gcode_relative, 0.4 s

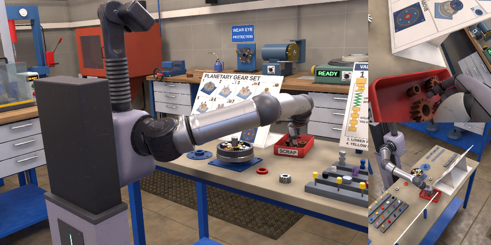R 626 -263 825, 0 0 -100, 79 61 0, 29, tips 13 11 105, 12 68 106, 5 37 60, -8 34 54. Base. Camera -599 -863 1268, 71 66 -24, 67 -74 -6

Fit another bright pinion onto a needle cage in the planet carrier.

G91 G1 X-0.6 Y-0.1 Z18.3 A0.0 B0.0 C0.0 S28.4
M100 (middle) 0.8 -0.9 1.0
M100 (ring) 0.1 0.2 1.2
